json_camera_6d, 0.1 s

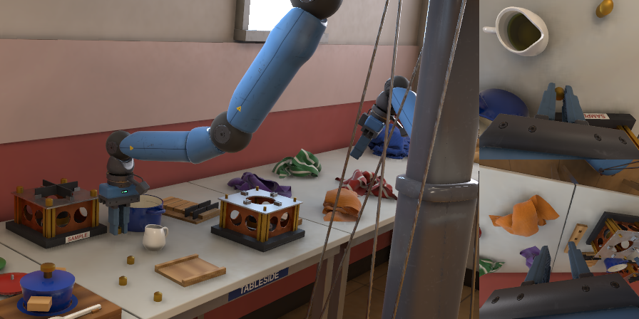R 352 -20 1892, -46 82 35, -35 19 -92, 34. L -316 181 1651, -7 97 23, -76 9 -64, 17. Base. Camera 613, 7 -97 -23
{"right": {"position": [0.352, -0.020, 1.892], "rotation": [0.817, 0.540, -0.202, -0.353, 0.191, -0.916], "gripper": 0.034}, "left": {"position": [-0.316, 0.181, 1.651], "rotation": [0.643, 0.218, -0.734, -0.763, 0.094, -0.640], "gripper": 0.017}, "base": [0.000, 0.000, 0.000]}

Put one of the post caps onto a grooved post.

{"right": {"position": [0.353, -0.020, 1.892], "rotation": [0.817, 0.540, -0.201, -0.351, 0.190, -0.917], "gripper": 0.034}, "left": {"position": [-0.271, 0.162, 1.666], "rotation": [0.725, 0.206, -0.657, -0.685, 0.119, -0.719], "gripper": 0.000}, "base": [0.000, 0.000, 0.000]}
